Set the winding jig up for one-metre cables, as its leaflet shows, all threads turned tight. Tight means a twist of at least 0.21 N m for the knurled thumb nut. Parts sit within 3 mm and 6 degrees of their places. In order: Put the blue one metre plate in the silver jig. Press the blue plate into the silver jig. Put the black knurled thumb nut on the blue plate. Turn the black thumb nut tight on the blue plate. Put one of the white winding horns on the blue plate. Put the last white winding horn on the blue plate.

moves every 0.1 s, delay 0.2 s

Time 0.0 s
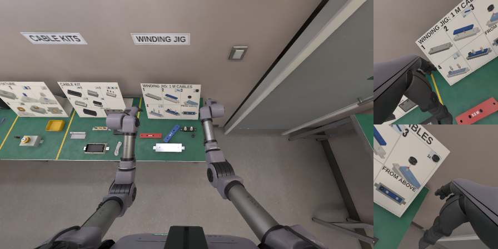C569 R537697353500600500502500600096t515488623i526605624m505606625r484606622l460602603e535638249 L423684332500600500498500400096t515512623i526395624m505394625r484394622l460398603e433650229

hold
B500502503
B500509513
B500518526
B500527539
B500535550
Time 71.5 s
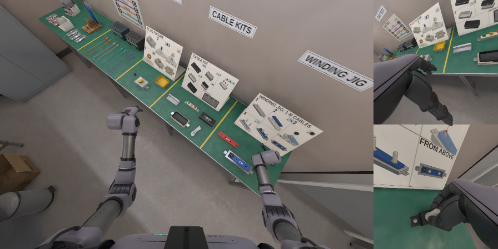C569 R641732277500600500599500515012t515531625i522559625m505557626r489540566l473538559e585648206 L420685331500600500498500400096t515512623i526395624m505394625r484394622l460398603e430651228

Ri500495500
Rt500506498i500499499m500497499
Rt501512497i500497498m500494499r500500498l500500498
R499497500t501511497i500498498m500495499r500500497
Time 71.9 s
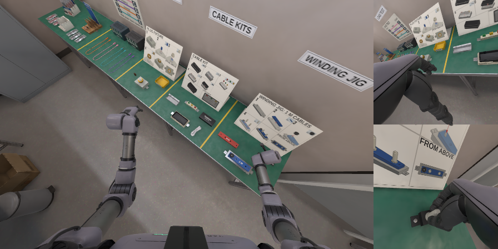C569 R641732277500600500599500515011t515530625i521555626m505558625r489540566l473538559e585648206 L420685331500600500498500400096t515512623i526395624m505394625r484394622l460398603e430651228

R497484500t501510497i500496498m500495498l500500497
R490472499t501511497i500495498m500494497r500500497
R471471498t501512497m500493497r500500497l500500498
R450480496t501513496i500494498m500492496l500500498
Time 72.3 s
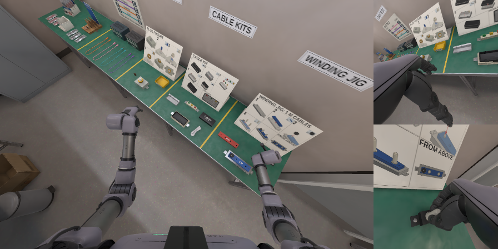C569 R640728277500600500599500515008t515533624i521556625m505557625r489540563l473538557e586648202 L420685331500600500498500400096t515512623i526395624m505394625r484394622l460398603e429651228

R436488495t501515495i499493498r500500497l500500498
R431492495t501516495m500491496l500501498
R433494495r500501497l500501498
R433495495i499493497l500501498
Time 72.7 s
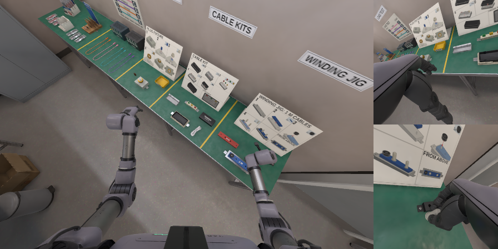C569 R619720276501600500599499515007t515534624i521555625m505557625r489540560l473538554e573652194 L420685331500600500498500400096t515512623i526395624m505394625r484394622l460398603e429651228

R439501495m500490495r500501498l500501498
R448507496
R469515498
R488520499t501511497i500496499m500493497r500501499l500501499
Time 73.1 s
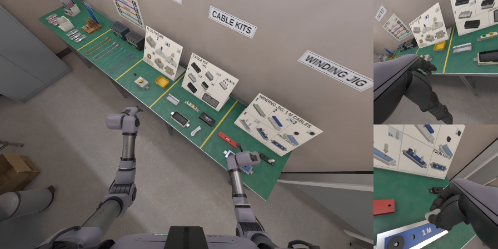C569 R593719274501600500599499515007t515534624i521555625m505557625r488541557l472539552e551654191 L420685331500600500498500400096t515512623i526395624m505394625r484394622l460398603e430651228

R498514500
R500506501r500501499
Rm500492496
R500500500
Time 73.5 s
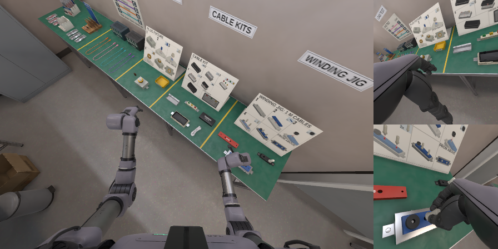C569 R587725273500600500599500515008t515533624i521555625m505557625r488542556l472540551e549654192 L420685331500600500498500400096t515512623i526395624m505394625r484394622l460398603e430651228

hold
hold
hold
hold
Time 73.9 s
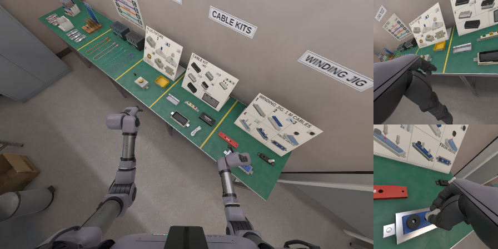C569 R587725273500600500599500515008t515533624i521555625m505557625r488543555l472541551e549654192 L420685331500600500498500400096t515512623i526395624m505394625r484394622l460398603e430651228

R500501500499500500500
R500503501498500499500
R500504501
R500504500
R500505499
R500505500
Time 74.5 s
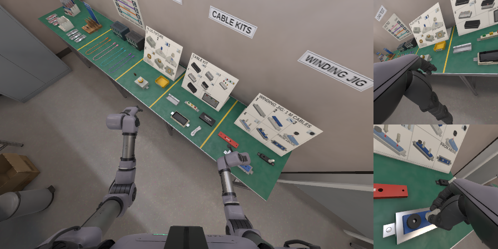C569 R587727274501600498599499515008t515533624i521555625m505557625r488543555l472541551e549654193 L420685331500600500498500400096t515512623i526395624m505394625r484394622l460398603e430651228

R500505500
R500504500
R500504500
R500505500
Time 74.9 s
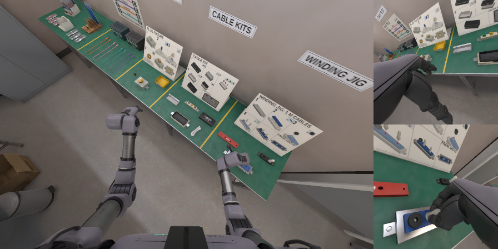C569 R587728273501600498599499515008t515533624i521555625m505557625r488543555l472541551e549654194 L420685331500600500498500400096t515512623i526395624m505394625r484394622l460398603e430651228

R500505500
R500500500t500512496i500495498m500491496
Rt501514496
hold
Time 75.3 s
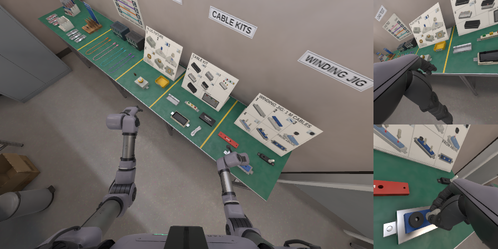C569 R587730273501600498599499515008t515533624i521555625m505556625r488543555l472541551e549654194 L420685331500600500498500400096t515512623i526395624m505394625r484394622l460398603e430651228

Rm500491495
hold
hold
R500500500500501500500t500512496m500492496
Rt500506498i500498499m500496498
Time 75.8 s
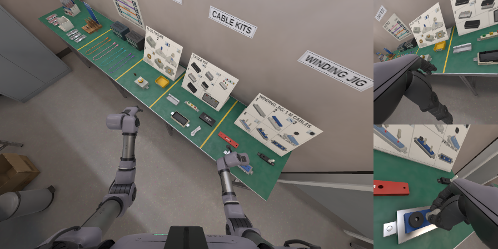C569 R587730273501600498599499515007t515533624i521555625m505556625r488543555l472541551e549654194 L420685331500600500498500400096t515512623i526395624m505394625r484394622l460398603e430651228

Rt500499500i500501500m500500501
Rm500501500
Ri500501500
R500500500t500499500i500501500m500501499
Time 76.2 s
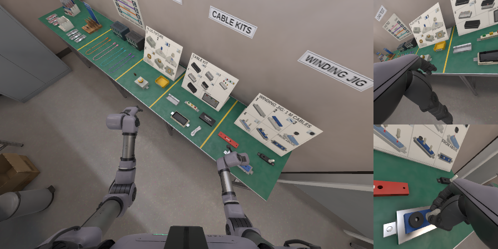C569 R587730273501600498599499514010t515532624i521556625m505557626r488543555l472541551e549654194 L420685331500600500498500400096t515512623i526395624m505394625r484394622l460398603e430651228

Rt500498500i500502500m500502500
R500497500t500494500i501507500m500507500r500499502l500499501
R501485500t500492500i501511500m500510500r500499505l500499504
R504472500t500491500i501513500m500512500r500498507l500499504
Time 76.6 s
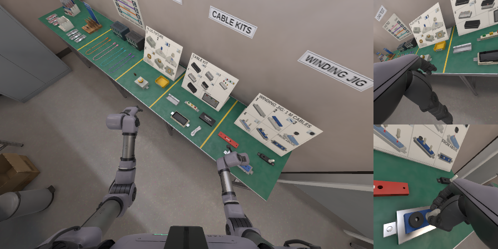C569 R587730273501600498599499514014t515530625i521558625m505559625r488543555l472541551e549654195 L420685331500600500498500400096t515512623i526395624m505394625r484394622l460398603e430651228

R518468499t500491500i501512500m500511500r500498506l500499505
R535472498t500494500r500499505l500499504
R553482497500499500500t500498500l500499504
R563493497r500500502l500499503
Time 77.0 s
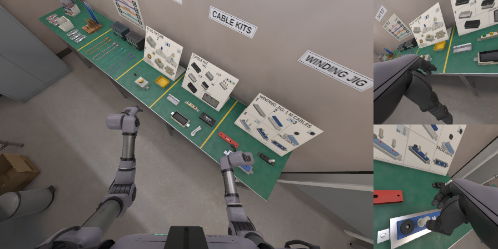C569 R592719273501600498599499514039t515519625i523573625m505573625r489540563l473539556e551654192 L420685331500600500498500400096t515512623i526395624m505394625r484394622l460398603e430651228

R565500496
R565500496501500500500r500500501
R565500496
R565500496501501500500
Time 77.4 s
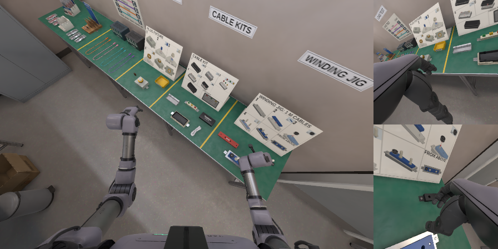C569 R621716271500600499599500515042t515518625i523575625m505575625r489540566l473538559e579649190 L420685331500600500498500400096t515512623i526395624m505394625r484394622l460398603e429651228

R562504497
R553509498501500500500
R534517498
R514522499
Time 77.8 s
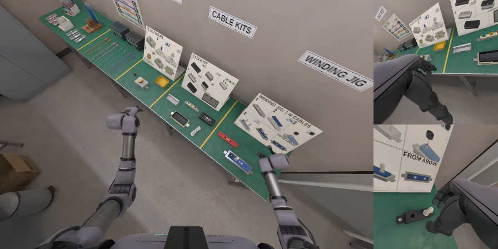C569 R647718270500600500599500515042t515519625i523575625m505575625r489540566l473538559e596642193 L420685331500600500498500400096t515512623i526395624m505394625r484394622l460398603e429651228

R500517500
R497508500
hold
hold
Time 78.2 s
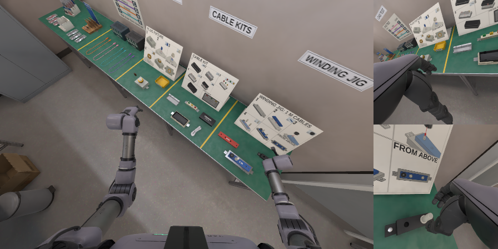C569 R650724270500600500599500515042t515519625i523575625m505575625r489540566l473538559e595643197 L420685331500600500498500400096t515512623i526395624m505394625r484394622l460398603e430651228

hold
R500503500t500504500i500498500m500497500
R500507500t500505500i500496500m500496500
R499512500t500505500m500496500
R499515500t500505500i500496500m500496500
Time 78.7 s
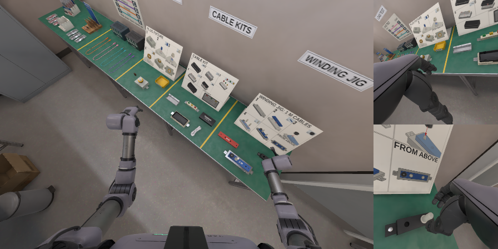C569 R650725270500600500599500515039t515520625i523574625m505574625r489540566l473538559e594644198 L420685331500600500498500400096t515512623i526395624m505394625r484394622l460398603e430651228

R499515500t500504500i500496500m500496500
R500512500t500505500m500496500
R500507500500500500500t500505500i500496500m500496500
Rt500505499i500496500m500496500
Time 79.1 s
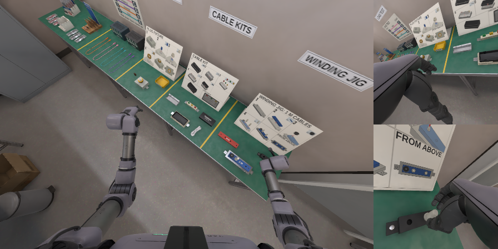C569 R650731270500600500599500515028t515526625i522569625m505569625r489540566l473538559e591646201 L420685331500600500498500400096t515512623i526395624m505394625r484394622l460398603e430651228

Rt500504500i500496500m500496500
Rt500504500i500496500m500496500
Ri500496500m500496500
Rt500504500i500496500m500496500
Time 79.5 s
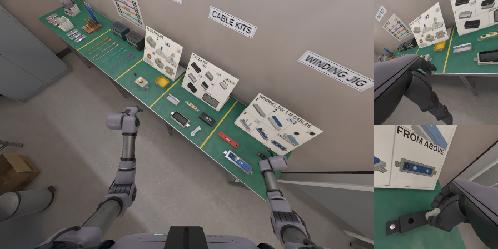C569 R650732270500600500599500515017t515532624i522564625m505564625r489540566l473538559e591646202 L420685331500600500498500400096t515512623i526395624m505394625r484394622l460398603e430651228

Rt500504500i500496500m500495500
Rt499500500i500496500m500500501
R500501500t500499500i500496500m500501500
Rt500503499i500501500m500498499
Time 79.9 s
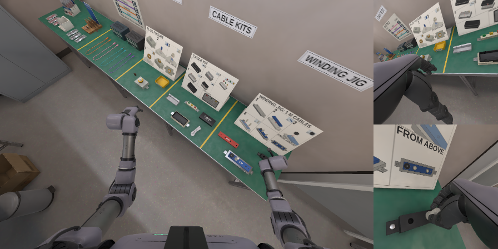C569 R650732270500600500599500515011t515534625i522560625m505560626r489540566l473538559e591646202 L420685331500600500498500400096t515512623i526395624m505394625r484394622l460398603e430651228

Rt501510497i500499499m500495498r500500499l500500499
R500500500t501513497i500498499m500494498r500500497l500500497
R500497500t501514496i500495498m500493497
R498486500t501512496i500494498r500500497
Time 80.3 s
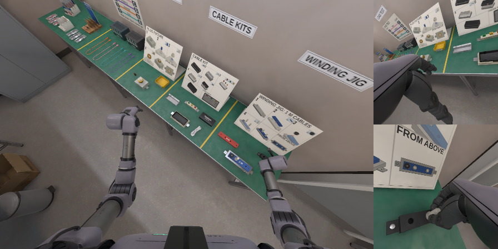C569 R650732270500600500599500515009t515535624i522559625m505560626r489540565l473538559e591646202 L420685331500600500498500400096t515512623i526395624m505394625r484394622l460398603e430651228

R492474498m500492497r500500497l500500498
R475472495t501513495m500491496l500500498
R458478491t501514495i499493498r500500497l500500498
R443486489t501516494m500490495l500500498
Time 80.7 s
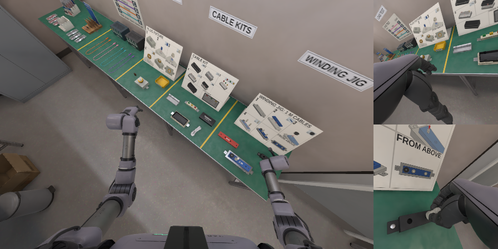C569 R648725269500600500599500515008t515537624i521558625m505560626r489540561l473538556e593644194 L420685331500600500498500400096t515512623i526395624m505394625r484394622l460398603e430651228

R438491488r500501497l500501498
R437494488m500490496l500501498
R439496488r500501498l500501498
R446501490
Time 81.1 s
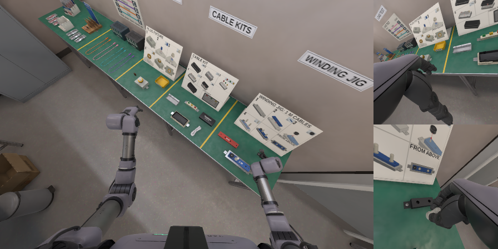C569 R627719265500600500599500515007t515537624i521558625m505560625r488541559l473538554e584646185 L420685331500600500498500400096t515512623i526395624m505394625r484394622l460398603e430651228

R455508492
R474516495r500501499l500501499
R489520498
R499513500
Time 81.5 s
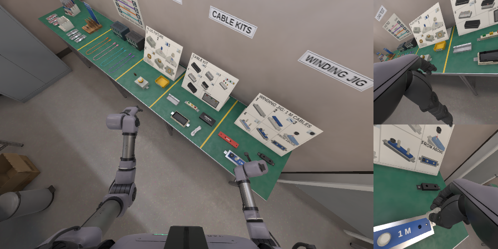C569 R604720261500600500599500515007t515537624i521558625m505560626r488542557l473539552e564650179 L420685331500600500498500400096t515512623i526395624m505394625r484394622l460398603e430651228

R500505500
hold
hold
hold
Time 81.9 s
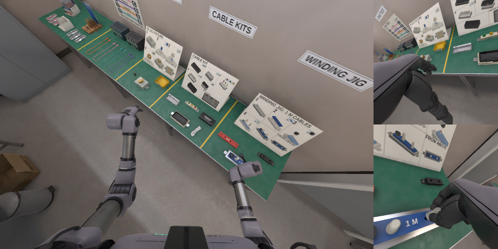C569 R603725260500600500599500515007t515537624i521558625m505560626r488542556l472540551e563651180 L420685331500600500498500400096t515512623i526395624m505394625r484394622l460398603e430651228

R499501500500500499500
R498503500499500496500
R497504500499500496500
R497504501500500498500
R500504501
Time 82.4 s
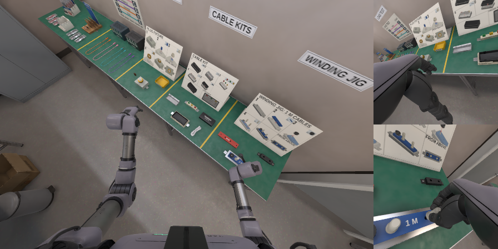C569 R602726260502600499599498515007t515537624i521558625m505560626r488542556l472540551e562651181 L420685331500600500498500400096t515512623i526395624m505394625r484394622l460398603e430651228

R501505500
R500505500
R500504500
R500504500
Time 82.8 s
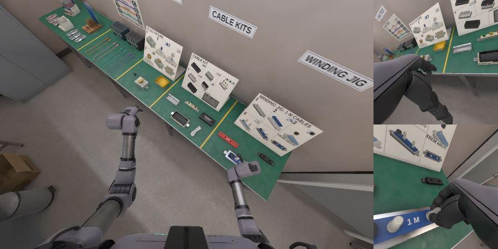C569 R602728260504600499599496515007t515537624i521558625m505560626r488542556l472540551e560652182 L420685331500600500498500400096t515512623i526395624m505394625r484394622l460398603e430651228

R500505500
R500505500
R500505500
R500500500
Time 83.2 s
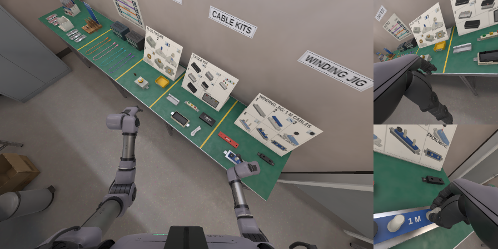C569 R602730261504600499599496515007t515537624i521558625m505560626r488542556l472540551e560652183 L420685331500600500498500400096t515512623i526395624m505394625r484394622l460398603e430651228

hold
hold
hold
Rt501515495m500489495
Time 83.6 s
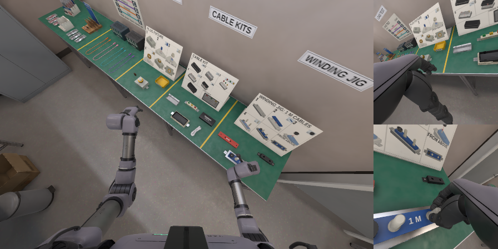C569 R602730261504600499599496515007t515537624i521557625m505560626r488542556l472540551e560652183 L420685331500600500498500400096t515512623i526395624m505394625r484394622l460398603e430651228

hold
Rt501510497i500496498m500493497
R500500499t500502499i500499499m500498499
Rt500499500i500501500m500501500
hold
Ri500501500m500501500
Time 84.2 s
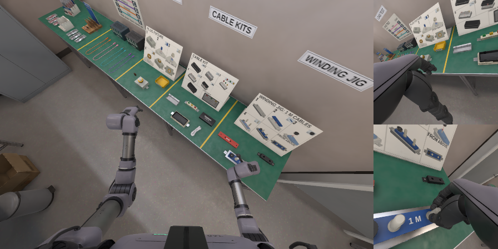C569 R602730260504600499599496515009t515535624i521558625m505561626r488542556l472540551e560652182 L420685331500600500498500400096t515512623i526395624m505394625r484394622l460398603e430651228

Rt500499500i500501500m500501500
Rt500497500i500504500m500504500
Rt500491500i501509501m500508500r500499504l500499503
R500495500t500489500i501511500m500509499r500499505l501498505
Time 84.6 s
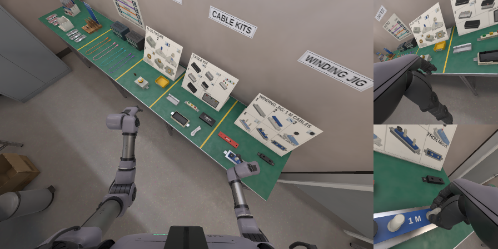C569 R602730260504600499599496515013t515534624i522560625m505563626r488542556l472540551e560652182 L420685331500600500498500400096t515512623i526395624m505394625r484394622l460398603e430651228

R500481500t500488500i501511500m500510499r500499505l501498506
R498465500t500489500i501511500m500510500r500499505l500499505
R494451500500500501500t500489500i501511500m500510500r500499505
R490447499500500503500t500489500i501510500m500510500l500500502
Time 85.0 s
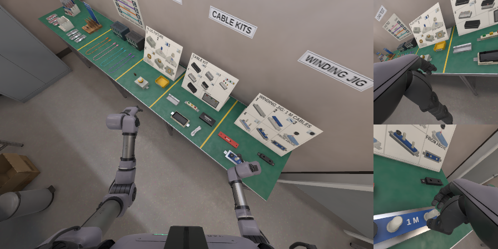C569 R602725260504600499599496515036t515522624i523572625m505573625r488541561l473538556e560651181 L420685331500600500498500400096t515512623i526395624m505394625r484394622l460398603e430651228

R489454498500500503500m500506500
R491467498500500503500l500500501
R495483499
R498495500i500501500
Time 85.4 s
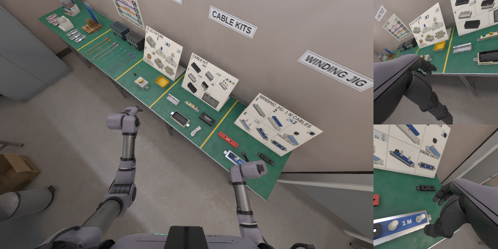C569 R597703260500600500599500515059t515510624i524583625m505584625r489540565l473538559e560649175 L420685331500600500498500400096t515512623i526395624m505394625r484394622l460398603e429651228

hold
hold
hold
hold
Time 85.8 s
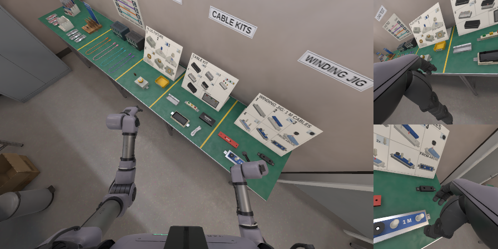C569 R597702260500600500599500515060t515509624i524584625m505584625r489540566l473538559e560649175 L420685331500600500498500400096t515512623i526395624m505394625r484394622l460398603e430651228

hold
hold
hold
hold
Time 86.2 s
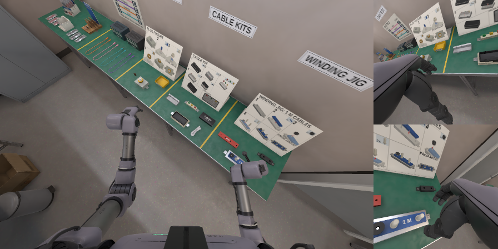C569 R597702260500600500599500515060t515509624i524584625m505584625r489540566l473538559e560649175 L420685331500600500498500400096t515512623i526395624m505394625r484394622l460398603e430651228

hold
hold
hold
hold
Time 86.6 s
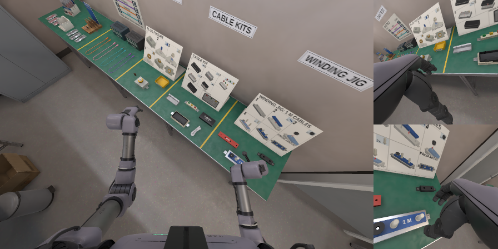C569 R597702260500600500599500515060t515509624i524584625m505584625r489540566l473538559e560649175 L420685331500600500498500400096t515512623i526395624m505394625r484394622l460398603e430651228

done
